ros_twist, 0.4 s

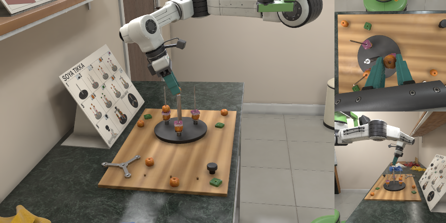R 721 133 1025, -39 -7 -92, -19 98 0, 26. Base. Camera 475 1347 1494, 20 -89 -41, -98 -20 -6

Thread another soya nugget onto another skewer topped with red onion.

twist: {linear: {x: 0.000, y: 0.002, z: -0.047}, angular: {x: -0.02, y: 0.02, z: 0.00}}
gripper: {position: 0.023}
cmd_vel: {linear: {x: 0.000, y: 0.000}, angular: {z: 0.000}}
